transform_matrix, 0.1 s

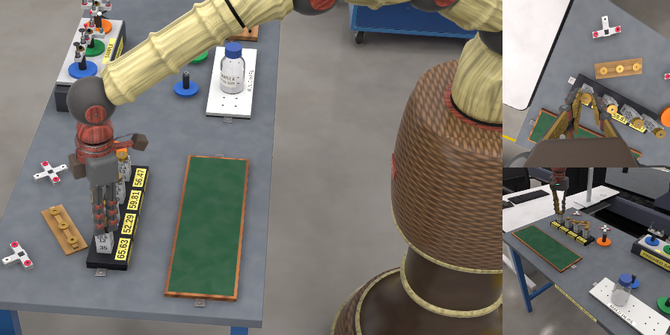R 791 268 100, 1 0 -100, 48 -88 0, 21. Camera 529 1379 1231, -1 -75 -66, -100 -3 4
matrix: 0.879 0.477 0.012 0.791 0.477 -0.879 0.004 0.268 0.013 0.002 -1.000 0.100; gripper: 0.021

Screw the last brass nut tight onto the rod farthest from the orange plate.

matrix: 1.000 -0.018 0.015 0.792 -0.018 -1.000 0.005 0.268 0.015 -0.005 -1.000 0.102; gripper: 0.011
